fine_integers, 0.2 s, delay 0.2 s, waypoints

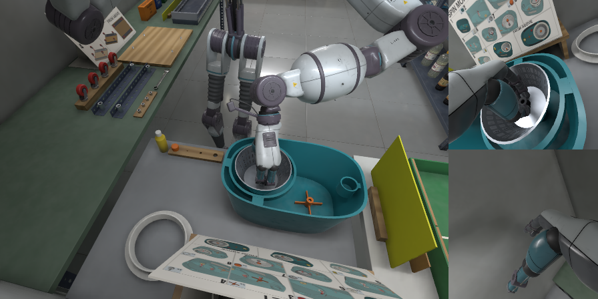R 727 -32 779, 68 60 -43, 70 -71 11, 119, tips 21 -14 152, 30 130 154, 6 130 155. L 570 328 135, 0 0 -100, -87 -50 0, 13, tips 21 -39 153, 34 -72 154, 9 -73 155. Camera 973 385 749, -57 -26 -78, -38 92 -2
72679,-3185,77871,-22075,-9935,-14569,11900,2130,-1357,15191,2994,12958,15361,575,13025,15452,56960,32779,13548,-27147,15762,82,1334,2124,-3875,15298,3393,-7240,15430,896,-7258,15461

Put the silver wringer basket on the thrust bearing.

72654,-3198,77914,-22040,-9992,-14563,11900,2125,-1353,15192,2996,12954,15362,572,13023,15453,56985,32755,12649,-27141,15763,-48,129,2034,-5286,14873,3287,-6726,15271,843,-6347,15058
